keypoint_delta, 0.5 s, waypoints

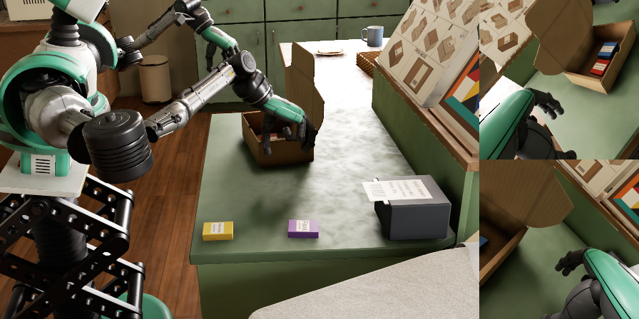R 79 473 1082, 0 100 1, 98 0 18, 69, tips 15 5 125, 24 89 126, 7 89 125, -10 41 66, -22 39 60. L -66 420 1516, 0 100 0, -94 0 33, 57, tips 15 -11 125, 24 -83 126, 6 -83 125, -10 -40 66, -21 -39 60. Base. Camera 567, -2 42 91, 100 5 0

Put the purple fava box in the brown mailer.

R512520359486500519511501480t500493500i500507500m499506500r500500500l500500500 L500500500500500500500500500t500500500i501499500m500501500r500500499l500500500 B500500500
